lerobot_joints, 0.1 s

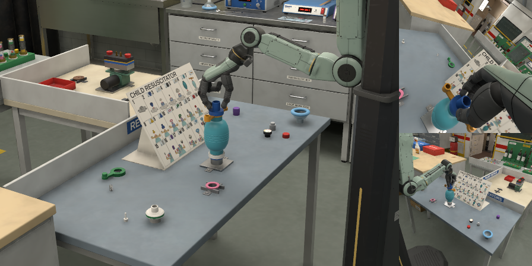R joints -17 -12 119 14 -72 -22, 442 179 234, 0 0 -100, 77 64 0, 30, tips 20 32 148, 31 81 150, 8 81 150, -13 48 80. Torso joints 832. Base. Camera -1031 1616 994, 68 -62 -39, -68 -73 -2
{"j1.pos": -17.3, "j2.pos": -11.6, "j3.pos": 118.6, "j4.pos": 13.6, "j5.pos": -72.5, "j6.pos": -22.3, "grip.pos": 26, "thumb_x.pos": 19.6, "thumb_y.pos": 31.5, "thumb_z.pos": 148.5, "index_x.pos": 31.1, "index_y.pos": 80.6, "index_z.pos": 150.0, "middle_x.pos": 7.9, "middle_y.pos": 80.8, "middle_z.pos": 150.1, "ring_x.pos": -13.3, "ring_y.pos": 48.4, "ring_z.pos": 79.7, "t1.pos": 832.4, "forward.pos": 0.0, "left.pos": 0.0, "turn_left.pos": 0.0}

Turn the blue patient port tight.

{"j1.pos": -12.4, "j2.pos": -8.5, "j3.pos": 115.7, "j4.pos": 24.2, "j5.pos": -78.9, "j6.pos": -40.2, "grip.pos": 26, "thumb_x.pos": 19.7, "thumb_y.pos": 31.3, "thumb_z.pos": 148.5, "index_x.pos": 31.1, "index_y.pos": 80.7, "index_z.pos": 150.0, "middle_x.pos": 7.8, "middle_y.pos": 80.8, "middle_z.pos": 150.1, "ring_x.pos": -13.3, "ring_y.pos": 48.6, "ring_z.pos": 79.5, "t1.pos": 832.4, "forward.pos": 0.1, "left.pos": 0.0, "turn_left.pos": 0.0}
